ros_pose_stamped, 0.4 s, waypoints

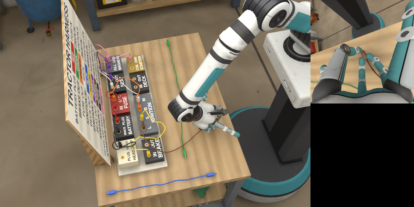R 431 143 57, -62 -18 -77, 74 21 -64, 21, tips 0 -17 146, 113 -37 129, 12 15 148, -12 15 148, -109 -35 132. Base. Camera 731 747 1171, -6 -55 -84, -98 18 -5
pose: {position: {x: 0.4307, y: 0.1428, z: 0.0574}, orientation: {x: -0.564, y: -0.752, z: 0.273, w: 0.205}}
gripper: {position: 0.0214}
thumb: {thumb_x: 0.0000, thumb_y: -0.0171, thumb_z: 0.1463}
index: {index_x: 0.1130, index_y: -0.0365, index_z: 0.1289}
middle: {middle_x: 0.0123, middle_y: 0.0151, middle_z: 0.1477}
ring: {ring_x: -0.0124, ring_y: 0.0151, ring_z: 0.1479}
little: {little_x: -0.1094, little_y: -0.0355, little_z: 0.1323}
base: {forward: 0.0000, left: 0.0000, turn_left: 0.000}

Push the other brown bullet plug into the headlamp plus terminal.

pose: {position: {x: 0.4305, y: 0.1429, z: 0.0668}, orientation: {x: -0.564, y: -0.751, z: 0.274, w: 0.206}}
gripper: {position: 0.0063}
thumb: {thumb_x: 0.0000, thumb_y: -0.0169, thumb_z: 0.1464}
index: {index_x: 0.1123, index_y: -0.0365, index_z: 0.1285}
middle: {middle_x: 0.0061, middle_y: 0.0138, middle_z: 0.1454}
ring: {ring_x: -0.0061, ring_y: 0.0137, ring_z: 0.1455}
little: {little_x: -0.1136, little_y: -0.0367, little_z: 0.1281}
